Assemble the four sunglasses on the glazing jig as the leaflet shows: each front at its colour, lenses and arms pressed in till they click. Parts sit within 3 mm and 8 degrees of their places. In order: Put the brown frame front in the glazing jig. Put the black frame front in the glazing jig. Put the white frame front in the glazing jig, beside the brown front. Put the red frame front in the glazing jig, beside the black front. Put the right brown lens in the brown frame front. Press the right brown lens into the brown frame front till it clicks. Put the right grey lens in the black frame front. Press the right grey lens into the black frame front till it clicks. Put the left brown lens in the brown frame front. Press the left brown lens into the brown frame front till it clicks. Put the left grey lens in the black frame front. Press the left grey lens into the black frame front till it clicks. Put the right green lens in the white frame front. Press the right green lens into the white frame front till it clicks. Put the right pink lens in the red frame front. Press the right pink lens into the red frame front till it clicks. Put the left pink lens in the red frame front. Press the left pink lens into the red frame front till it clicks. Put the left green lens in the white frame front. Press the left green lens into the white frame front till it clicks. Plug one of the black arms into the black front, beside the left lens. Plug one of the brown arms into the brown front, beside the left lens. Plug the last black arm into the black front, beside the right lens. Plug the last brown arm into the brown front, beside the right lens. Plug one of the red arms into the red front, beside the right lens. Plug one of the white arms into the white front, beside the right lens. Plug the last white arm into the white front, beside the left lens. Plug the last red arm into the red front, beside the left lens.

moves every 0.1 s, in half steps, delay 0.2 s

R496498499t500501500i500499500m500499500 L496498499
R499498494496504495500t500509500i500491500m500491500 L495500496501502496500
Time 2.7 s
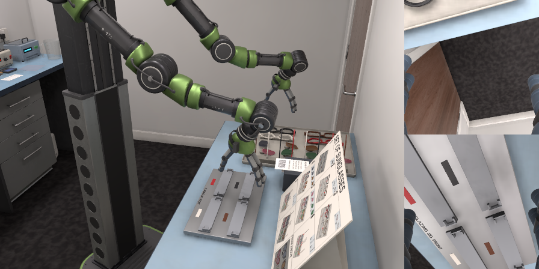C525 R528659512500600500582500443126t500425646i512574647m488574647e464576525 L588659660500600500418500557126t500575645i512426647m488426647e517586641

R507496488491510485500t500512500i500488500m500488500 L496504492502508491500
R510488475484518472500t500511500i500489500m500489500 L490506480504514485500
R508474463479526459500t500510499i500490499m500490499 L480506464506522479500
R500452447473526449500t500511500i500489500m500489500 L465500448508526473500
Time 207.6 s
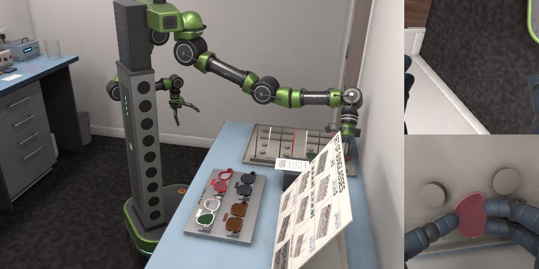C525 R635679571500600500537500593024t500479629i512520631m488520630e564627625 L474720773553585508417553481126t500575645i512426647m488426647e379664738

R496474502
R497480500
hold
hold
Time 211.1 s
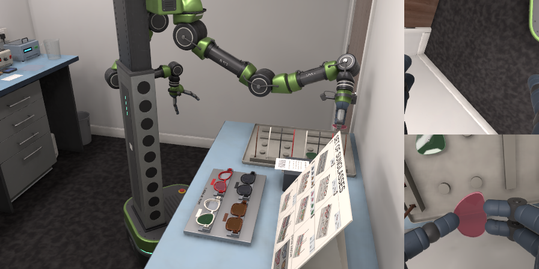C525 R630647580500600500537500593024t500479629i512520631m488521630e561616630 L474699773553584508418553481126t500575645i512426647m488426647e380643738

R497440500e500442500 L497442500e499442502
R497438500e500442500 L497442500e499442502
R497440500e500442500 L497444500e500444500
R496442502e500444500 L496446502e500444500
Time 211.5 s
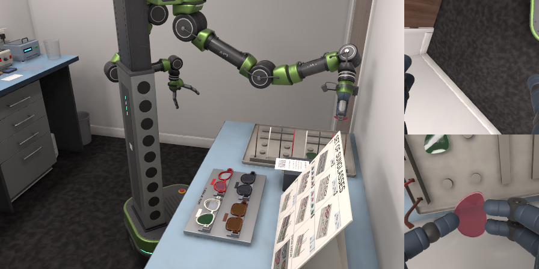C525 R630638580500600500537500593024t500479629i512520631m488521630e561607630 L474690773553585508418553481126t500575645i512426647m488426647e379634738

R496442502e500444500 L496444502e500444500
R496442502e500444500 L497444500e499444502
R497442500e500444500 L499444502e500444503
R497440500e500442500 L499442502e500444503
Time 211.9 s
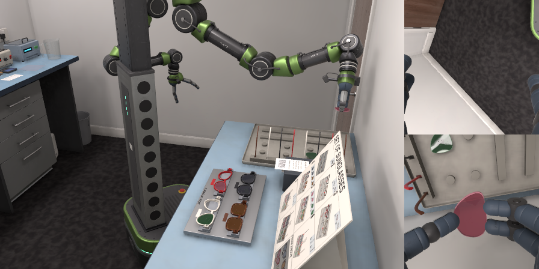C525 R630629580500600500537500593024t500479629i512520631m488521630e561598630 L474681773553585508417553481126t500575645i512426647m488426647e379624738

R497442500e500442500 L499444502e500444503
R497440500e500442500 L497444500e499444502
R496444502e500444500 L497446500e499444502
R496442502e500444500 L497444500e499444502
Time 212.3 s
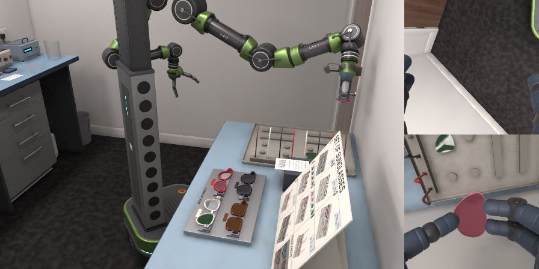C525 R630620580500600500537500593024t500479629i512520631m488521630e561589630 L474672773553585508417553481126t500575645i512426647m488426647e380616738

R496442502e500444500 L496444502e499444502
R497442500e500444500 L496444502e499444502
R497442500e500444500 L496444502e499444502
R497440500e500442500 L497442500e500444503
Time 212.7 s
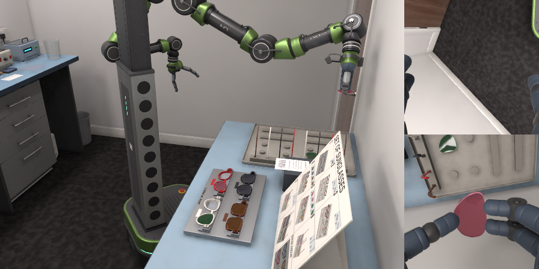C525 R630611580500600500537500593024t500479629i512520631m488521630e561580630 L474663773553585508417553481126t500575645i512426647m488426647e379606738

R497440500e500442500 L497444500e500444503
R496442502e500442500 L499444502e500444503
R496440502e500442500 L499444502e500444503
R496442502e500442500 L499444502e500444503
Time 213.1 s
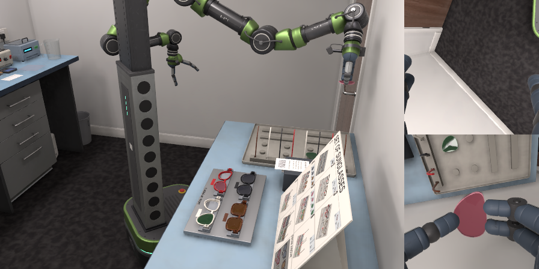C525 R630602580500600500537500593024t500479629i512520631m488521630e561571630 L474654773553585508417553481126t500575645i512426647m488426647e379597738

R497446500e500444500 L496448502e499442502
R497454500e499448502 L496456502e499444502
R496464502e499460502 L496466502e499456502
R496476502e499474502 L497478500e499472502
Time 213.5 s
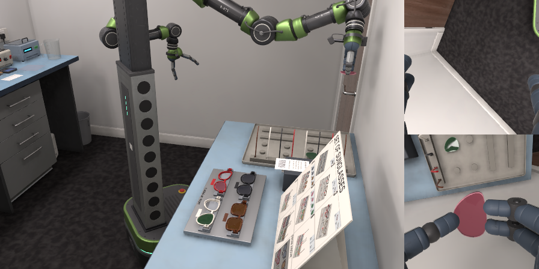C525 R630594580500600500537500593024t500479629i512520631m488521630e561562630 L474645773553585508417553481126t500575645i512426647m488426647e380588738

hold
hold
hold
R485502496498508493500
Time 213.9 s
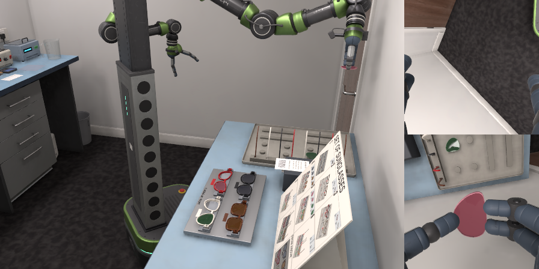C525 R630590580500600500537500593024t500479629i512520631m488521630e560559630 L474642773553585508418553481126t500575645i512426647m488426647e379585738

R467512490493518487500
R433534479489534479500
R402554467486548472500
R375572456486556469500
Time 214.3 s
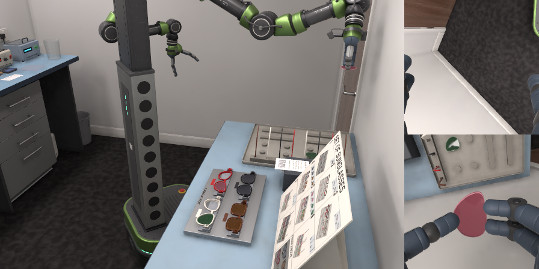C525 R628592579504600498542500591024t500479629i512520631m488521630e556565630 L474642773553585508417553481126t500575645i512426647m488426647e379585738

R361582451488558470500
R355586449490558474500
R354588451493558477500
R355588449495556481500
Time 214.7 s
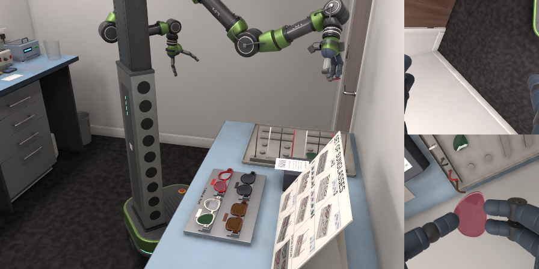C525 R609603572519597487566497575024t500479629i512520631m488521630e539584632 L474642773553585508417553481126t500575645i512426647m488426647e379585738

R355590449497554485500
R356590447499554489500
R356590447502552491500
R358590449505552494500
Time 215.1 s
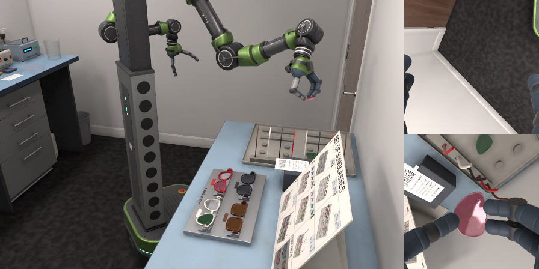C525 R586618563524594477586491551024t500479629i512520631m488521630e522595634 L474642773553585508418553481126t500575645i512426647m488426647e379585738

R358592449508552496500
R359592450511554499500
R359592447513554503500
R361594448518554503500
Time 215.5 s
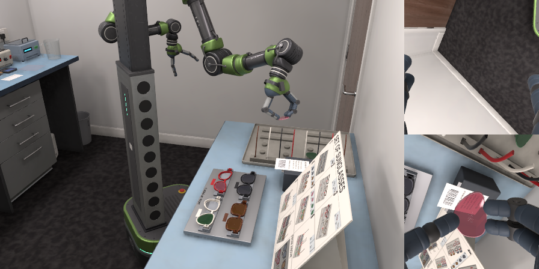C525 R564633554520594474596486524024t500479629i512520631m488521630e511599634 L474642773553585508418553481126t500575645i512426647m488426647e379585738

R362594447519554505500
R365594446524556505500
R366596448528556506500
R380592453531556509500
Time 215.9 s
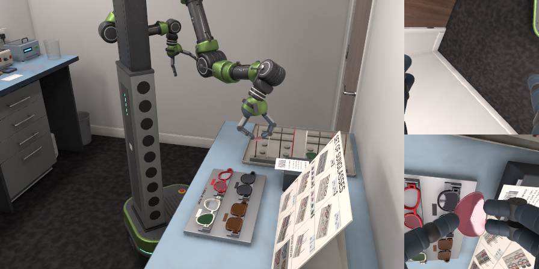C525 R541648545511597478599487493024t500479629i512520631m488521630e506598628 L474642773553584508418553481126t500575645i512426647m488426647e379585738

R393586458534554508500
R422572470527542508500
R449558484519528505500
R472540496510516503500
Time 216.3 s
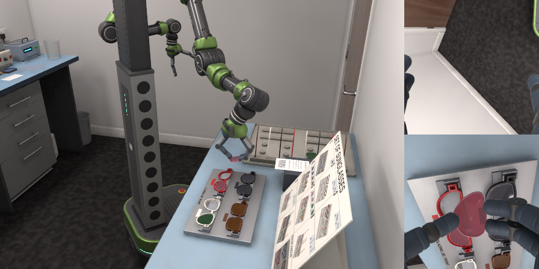C525 R523664537503600493592495462024t500479629i512520631m488521630e506589610 L474642773553584508418553481126t500575645i512426647m488426647e379585738

R489520501
hold
hold
hold
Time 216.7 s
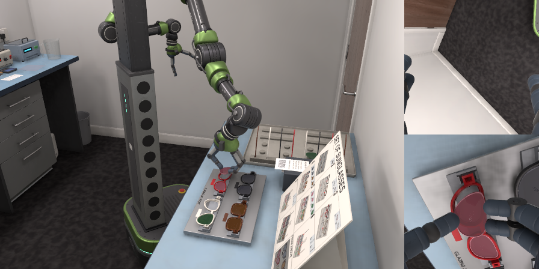C525 R518670536501600500588499453024t500479629i512520631m488521630e506583604 L474642773553584508418553481126t500575645i512426647m488426647e380585738

hold
hold
hold
R502498504
hold
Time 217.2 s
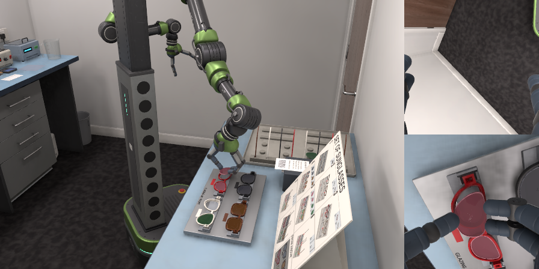C525 R518670536501600500588499453024t500479629i512520631m488521630e506583604 L474642773553584508418553481126t500575645i512426647m488426647e379585738

hold
hold
hold
R498508503500494500500
R495516504502490501500
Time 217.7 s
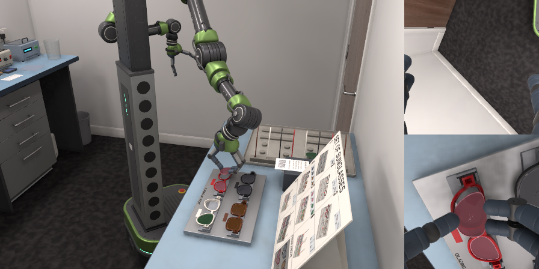C525 R518670536501600500588499453024t500479629i512520631m488521630e506583604 L474642773553584508418553481126t500575645i512426647m488426647e379585738

R496522505
R498518503499494502500
R499512502
hold
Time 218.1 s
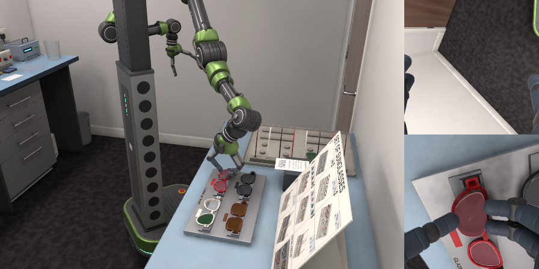C525 R518673536500600500590500456024t500479629i512520631m488521630e507582603 L474642773553584508418553481126t500575645i512426647m488426647e379585738

hold
hold
hold
Rt500502499i500499500m500498500
Rt500499500i500499500m500499500
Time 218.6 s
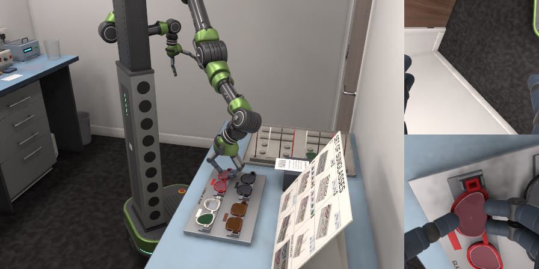C525 R517674536500600500590500457024t500479629i512520631m488521630e507582603 L474642773553584508418553481126t500575645i512426647m488426647e379585738

Rt500498500i500502500m500502500
Rt500497500i500503500m500503500
Rt500497500
Ri500502500
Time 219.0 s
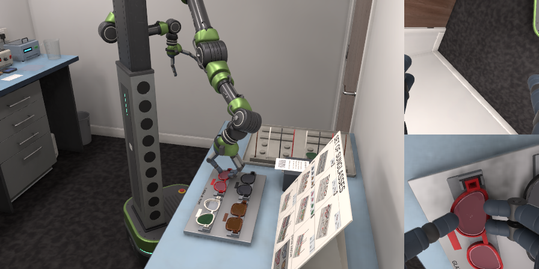C525 R517674536500600500590500457027t500478629i512521631m488522631e507582603 L474642773553584508418553481126t500575645i512426647m488426647e379585738

hold
hold
R500496503
R500492503t500499501
R500490503i500501500
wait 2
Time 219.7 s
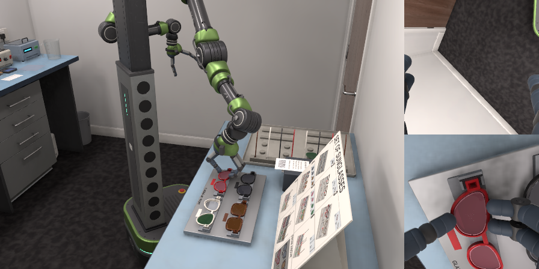C525 R518674536500600500590500457031t500475629i512523631m488524631e507583603 L474642773553584508418553481126t500575645i512426647m488426647e379585738

R499496502
hold
hold
R510496497499486494500
R521498496499472492500
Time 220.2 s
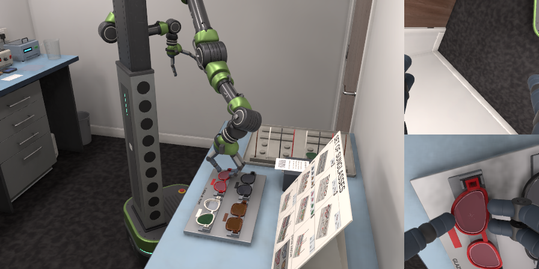C525 R517673536500600500590500457032t500475630i512524631m488524631e507583604 L474642773553584508418553481126t500575645i512426647m488426647e379585738

R529498495497460490500
R530500493496456489500
R524506495496468492500
R514512498
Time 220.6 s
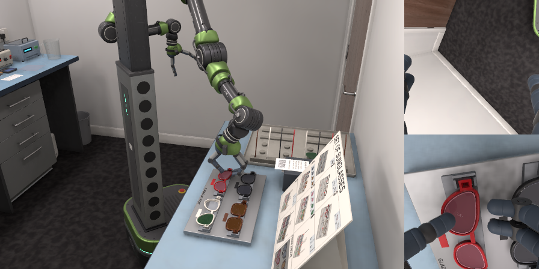C525 R521673535505600499596495474032t500475630i512524631m488524631e507585606 L474642773553584508418553481126t500575645i512426647m488426647e379585738

R504518501500492497500
R500518503
R500522503
R502526501
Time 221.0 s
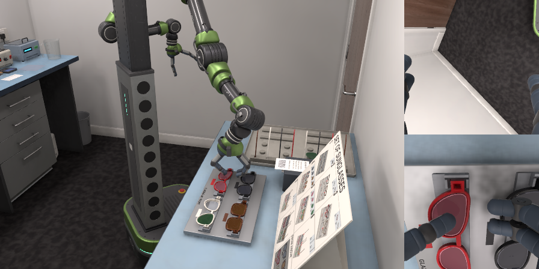C525 R523674535507600499598493482031t500476628i512524631m488524631e507585606 L473642773553584508418553481126t500575645i512426647m488426647e379585738

Rt500498503
Rt500497504
R504508501t500496505
R504494501t500496506
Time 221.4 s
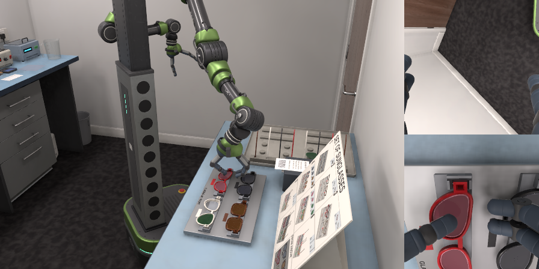C525 R522675535506600499598494482030t500477626i512524631m488524631e508583605 L473642774553584508418554481126t500575645i512426647m488426647e379585738

R504492501t500496506
Rt500496505
Rt500497503
hold
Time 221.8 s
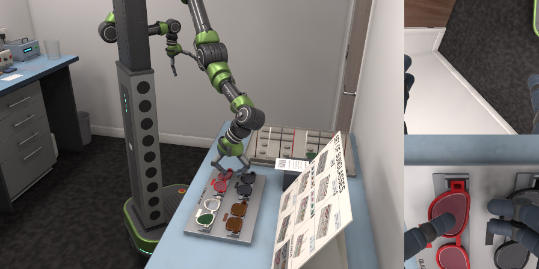C525 R523674535507600499598493482032t500474631i512524631m488524631e507585607 L474642773553584508418553481126t500575645i512426647m488426647e379585738

R498502503t500499501
Rt500499500
hold
Rt500499500
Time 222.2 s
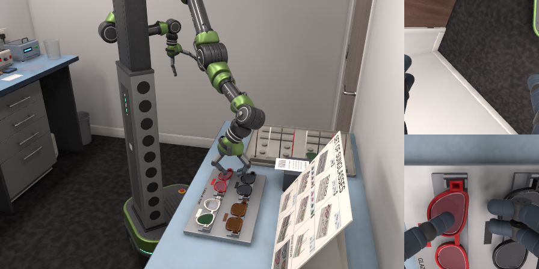C525 R523674535507600499598493482033t500474632i512524631m488524631e507585607 L474642773553584508418553481126t500575645i512426647m488426647e379585738

R499496502t500499500
R499484502t500499499
R499472502t500500499
R499464502t500501499
R498468503
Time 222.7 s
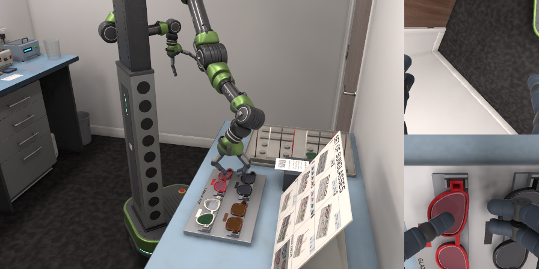C525 R523673535507600499598493482033t500473631i512524631m488524631e507586608 L474642773553584508418553481126t500575645i512426647m488426647e379585738

R498478503t500501499
hold
hold
hold
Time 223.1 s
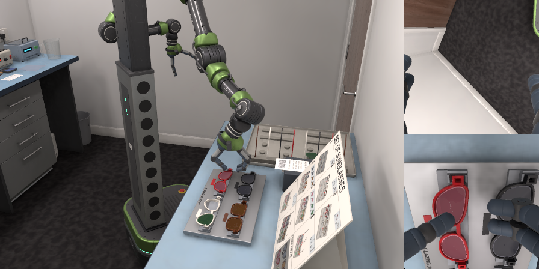C525 R523668535507600499598492482032t500475630i512524631m488524631e506588610 L474642773553584508418553481126t500575645i512426647m488426647e379585738

hold
Rt500498503i500502502m500502502
Rt500487511i500512510m500513510
Rt500469517i500530516m500531516
Rt500459513i500538513m500538513
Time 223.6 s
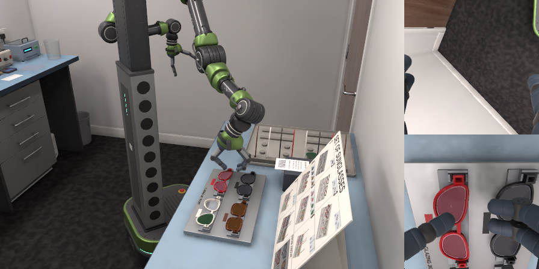C525 R523668535507600499598493482039t500471633i512527635m488527634e506588610 L474642773553584508418553481126t500575645i512426647m488426647e379585738

Rt500465505i500533506m500533506
Rt500480500
Rt500491499i500512499m500512499
Ri500506499
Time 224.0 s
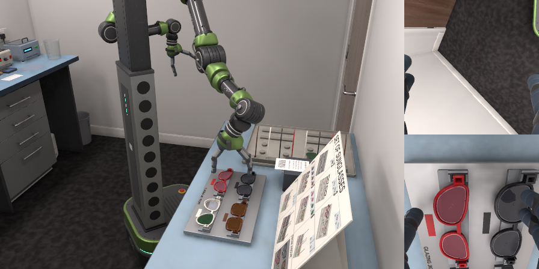C525 R523668535507600499598493482123t500428646i512568648m488568647e506588610 L474642773553584508418553481126t500575645i512426647m488426647e379585738

hold
R500496507496504499500t500508500i500491500m500491500
R499492517487510497500t500512500i500488500m500488500
R502486537475520493500t500511499i500489499m500489499
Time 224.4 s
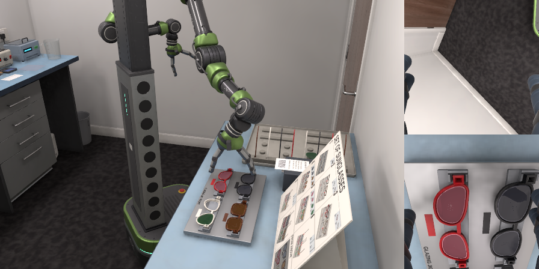C525 R523668535508600499598492482126t500427646i512572647m488572647e506588610 L474642773553584508418553481126t500575645i512426647m488426647e379585738

R504476561460530490500t500510499i500490499m500490499
R507466586449542484500t500511500i500489500m500489500 L499500504
R517452612443552476500t500512500i500488500m500488500
R527442632439560468500t500512500i500488500m500487500
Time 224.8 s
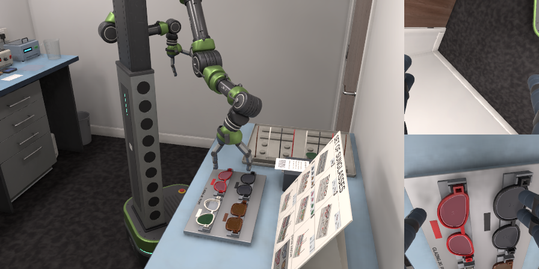C525 R524665542511597479594483470098t500442646i512556647m488556646e501599627 L474642773553584508418553481126t500575645i512426647m488426647e379585738

R540434645441564462500t500511500i500488500m500488500
R553430651445568457500t500512500i500488500m500488500
R564428653451570452500t500512500i500488500m500488500
R574428650458570450500t500511500i500489500m500490500
